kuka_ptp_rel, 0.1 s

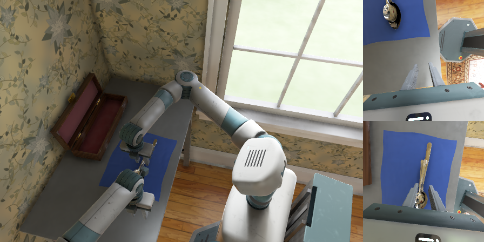R joints 98 26 -91 110 95 -98 165, 554 -110 862, 3 -15 -99, -99 -16 -1, 36. L joints 109 34 -96 132 104 -83 18, 434 109 884, -1 1 -100, -98 -20 0, 36. Torso joints 547. Base. Camera 133 374 1896, 27 -58 -77, -90 -43 0

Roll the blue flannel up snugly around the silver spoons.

R: PTP_REL {A1 -0.21, A2 3.66, A3 0.35, A4 2.97, A5 -0.21, A6 0.57, A7 -1.15}
L: PTP_REL {A1 -0.39, A2 -3.55, A3 -0.46, A4 -1.85, A5 -0.60, A6 0.93, A7 1.58}
